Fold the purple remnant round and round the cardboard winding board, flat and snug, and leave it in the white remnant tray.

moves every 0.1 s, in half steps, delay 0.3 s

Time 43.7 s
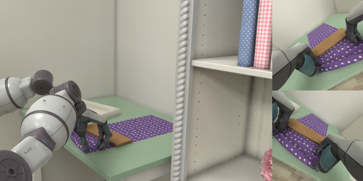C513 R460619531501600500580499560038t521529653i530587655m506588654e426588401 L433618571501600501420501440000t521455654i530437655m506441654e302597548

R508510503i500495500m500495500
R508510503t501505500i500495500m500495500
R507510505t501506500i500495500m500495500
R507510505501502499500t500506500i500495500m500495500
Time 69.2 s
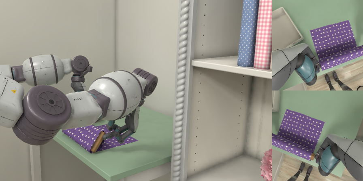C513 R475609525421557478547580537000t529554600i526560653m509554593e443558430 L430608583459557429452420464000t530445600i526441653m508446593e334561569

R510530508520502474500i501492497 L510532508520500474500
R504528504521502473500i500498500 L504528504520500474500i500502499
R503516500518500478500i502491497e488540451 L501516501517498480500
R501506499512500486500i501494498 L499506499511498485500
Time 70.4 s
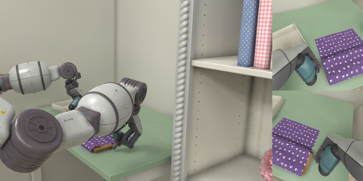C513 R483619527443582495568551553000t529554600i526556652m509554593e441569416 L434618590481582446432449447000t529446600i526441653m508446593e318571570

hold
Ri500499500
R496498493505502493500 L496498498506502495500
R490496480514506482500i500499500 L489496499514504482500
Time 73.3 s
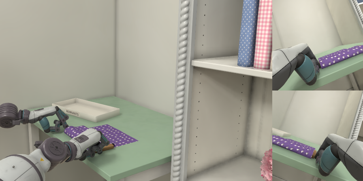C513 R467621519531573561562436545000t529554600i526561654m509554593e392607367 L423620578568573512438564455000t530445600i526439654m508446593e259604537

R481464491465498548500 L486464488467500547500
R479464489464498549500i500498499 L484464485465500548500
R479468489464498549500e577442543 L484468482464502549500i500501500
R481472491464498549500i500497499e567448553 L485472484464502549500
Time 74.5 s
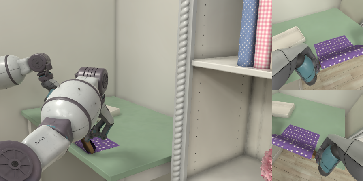C513 R458606513448585501573544553000t529554600i526560654m509554593e437576391 L415605572486585450428456446000t530445600i526440654m508446593e292573574

R534504529479500527500 L537504526480500529500i500503499
R533504527486500518500 L534504526489502518500i500501500
R533504524 L534504526497502508500i500499500
R534510526499500501500 L534510526500500503500
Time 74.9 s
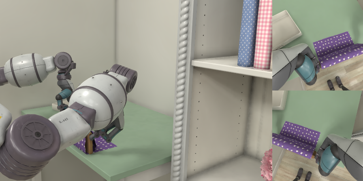C513 R463605517425564484555573541000t529554600i526559654m509554593e441569412 L420605576463564433445426460000t530445600i526441653m508446593e316566574

R535516527 L535514527
R534522526505500493500 L535522527506500495500i500499500
R531526523511500485500i500501500 L531526523512500486500
R525528518514500479500 L523530517515500481500i499498500
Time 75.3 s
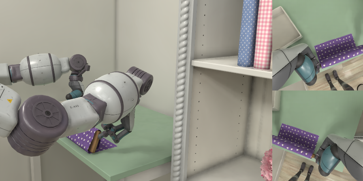C513 R471607522420556480548580536000t529554600i526559653m509554593e443562426 L427606581457556430452419465000t529446600i526441653m508446593e331559571

R518530514517500477500 L516530512517500477500
R511532509520500474500 L511532509520500474500e449530509
R507530505518502473500i500502501 L507530507521498473500
R504520502517502477500e497526449 L503520503517498477500i499498501
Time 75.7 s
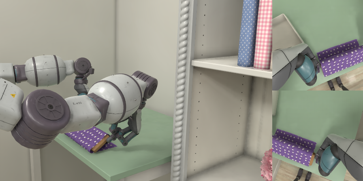C513 R478613527425564483554574540000t529554600i526559653m509554593e442561429 L434612586461564433446426461000t529446600i526441653m508446593e335558570

R500508500513500485500e499516460 L500508500511500482500
R502502496508500490500i499500500 L497502503506500489500
R502502493503500494500 L494504505503500494500
R506498492503500497500 L492500510503500497500i500501500
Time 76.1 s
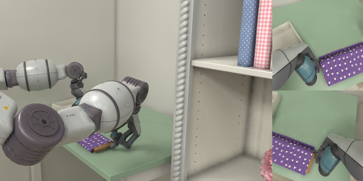C513 R480619529438578492566557548000t529554600i526560654m509554593e441567419 L437619588474578443434443451000t529446600i526440654m508446593e324565571

R509498489503500497500i500499500 L491496511503500497500
R505498490 L494496508
R502498496
L500500500i500501500
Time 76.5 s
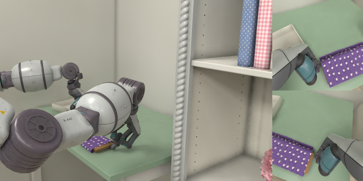C513 R481619528442582496569551551000t529554600i526560654m509554593e441569415 L436619589479582446431449449000t530445600i525438654m508446593e319567572

hold
hold
hold
R499494490509500489500 L490494501508498488500
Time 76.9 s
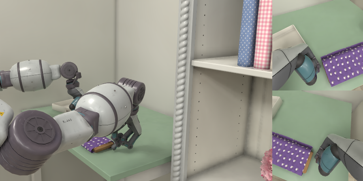C513 R482619527443582496569551551000t529554600i526560654m509554593e441569413 L435618590479582447430450449000t530445600i526440654m508446593e318567573

R494490481518500475500 L480490499518498475500i500501500
R483490475527500462500 L469492490527500465500
R474490477535500452500 L468492480533500453500i500501500
R470498476539500448500 L467500476539500445500
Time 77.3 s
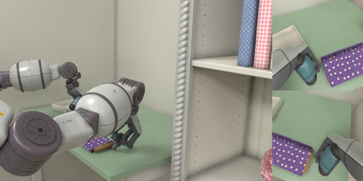C513 R482619526445584498571547553000t529554600i526560654m509554593e441570411 L435618591482584448429453448000t530445600i526440654m508446593e315568573

R469502477542500445500 L467502476541500441500e355538480
R469506477542500445500e435550389 L467506476540500442500e368538468
R467506479541500447500e425550406 L469506474538502447500
R467510479538498449500e404564427 L470512473536502451500e407560427
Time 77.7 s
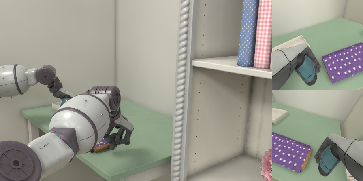C513 R479618522476595520580508559000t529554600i526560654m509554593e434579387 L430617589512595471420492440000t530445600i526441654m508446593e289577572

R468514480536498454500 L474514475534500451500e424576401
R471518486532500458500 L479518473530500456500e448588380
R473518497524500467500 L487518474524500467500e476580384
R478516506515502478500 L500516476517500480500e496558409
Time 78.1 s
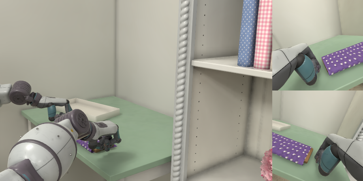C513 R474618519512587547573460555000t529554600i526560654m509554593e418591367 L425617585549587498426540446000t530445600i526441654m508446593e264586562

R485512511508502490500 L508512482508500490500e508534444
R489508512 L509508486e510518472
R494502511 L508504490e508508488
R495504507i500499500 L505504493e505506493
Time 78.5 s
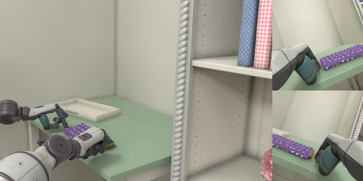C513 R469620518531572562560435546000t529554600i526560654m509554593e395605365 L422619580568572512439566455000t530445600i526441654m508446593e257601541

Le503504497
Ri500499500
hold
hold
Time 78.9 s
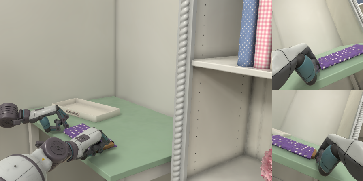C513 R467620520532571562560434545000t529554600i526560654m509554593e391607368 L424620579569571513440567456000t530445600i526440654m508446593e259604537

Ri500498499 Li500502499
R497496506498500504500 L503498497497500503500
R501488507492500512500i501497499 L507490499491500511500i501503499
R502478509485498522500i500500501 L508480500483500520500
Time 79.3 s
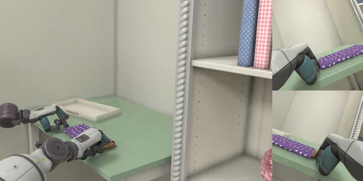C513 R467621520532571562560433544000t529554600i526561654m509554593e391608367 L424620578569571513440567456000t530445600i526440654m508446593e259604537

R497472506477498531500 L504470499477500531500
R492468500471500540500i500498499 L496466493471500540500i500502499
R485464495467498544500 L489464488467500544500
R479464492467498547500 L485464487464502546500e541416593
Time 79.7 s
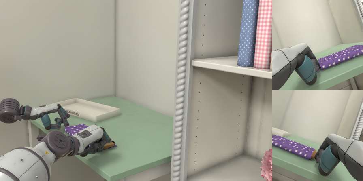C513 R468618520527577558565441548000t529554600i526560654m509554593e401603366 L424618579564577509435559452000t530445600i526442653m508446593e260599545

R478468488465498548500i500499500 L484466485464502546500e551426578
R478470490464498549500i500501500 L484468485464502549500
R481474491464498549500i500501500 L485476484464502549500
R483476494464498549500 L489474488465502548500
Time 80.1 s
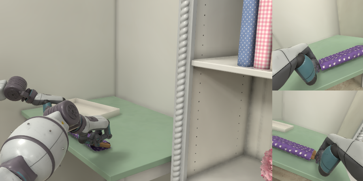C513 R465612518501592539578475557000t529553600i526558653m509554593e421589369 L421612576538592489423525442000t530445600i526443652m508446593e266583566

R489482497464498549500i500501500e546460574 L493480490464500549500i500499500
R494484503465498548500 L502484496464500546500
R504488507467498547500i500502501 L508490500465502545500
R511496515467498544500 L518496508467502544500
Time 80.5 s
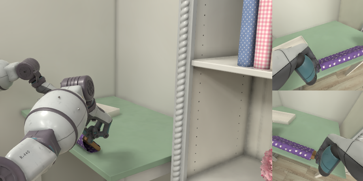C513 R460607514468594515579518558000t529553600i526559653m509554593e433580380 L416607573505594465421482441000t530445600i526443652m508446593e279573575

R524500524468500542500 L529498517468500542500i500501500
R533504530473500538500 L537504523473500538500i500502499
R535506530477498531500i500499500 L538506525479502533500i501504499
R533506527483498523500 L536506524483502523500i501504499
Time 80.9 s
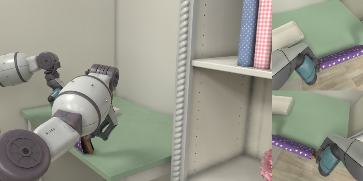C513 R460605514439579493566556549000t529554600i526560654m509554593e440573398 L416604573476578443433444451000t530445600i526442653m508446593e299568577

R531506526489500512500 L533504524491500514500i501504499
R533508524496500504500 L533506524i501506497
R534512526i500499500 L537512526501500501500
R535518527502500496500 L537520526503500497500
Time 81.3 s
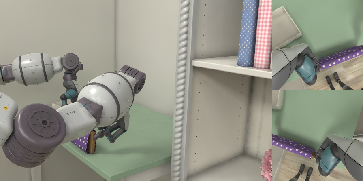C513 R467606519422559481550578538000t529554600i526560654m509554593e443565418 L423605578459559430450422463000t530445600i527444652m508446593e322561575

R531526526506500492500i500499500 L533524524508500490500i500502499
R526530520511500485500 L526528520513500485500
R519532515515500478500 L519532515517500480500
R512532511518500475500 L515532511520500477500
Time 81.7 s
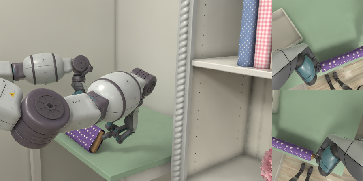C513 R474608524421557480548580536000t529554600i526559654m509554593e443559429 L430608583458557429451420465000t530445600i528449650m508446593e334556572

R508530506518500473500 L508530506520500474500i500502499e444530510
R506522503520502474500 L506522503518500475500
R501512501515502481500e498524450 L500514500514500479500
R500506497511500488500e502512463 L497504500509498486500
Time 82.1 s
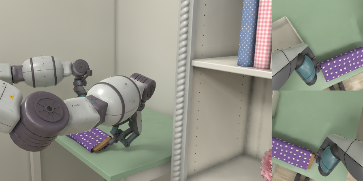C513 R479616529429569486558569544000t529554600i526559653m509554593e442562427 L436615587466569436441432457000t530445600i527449650m508446593e331559572

R502500496506500492500 L497500503506498492500
R505500490503500494500 L494500508503500494500
R506498489503500497500 L491500511502500496500i499498502
R506498489503500497500 L492496510i499495503
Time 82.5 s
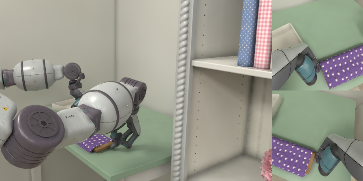C513 R480619529440580494567554550000t529554600i526559653m509554593e442567417 L436619588477580445432446450000t530445600i528450649m508446593e321564573

L494496505501500499500i499495503
L497500503i500497501
R500500500 Li500498501
hold
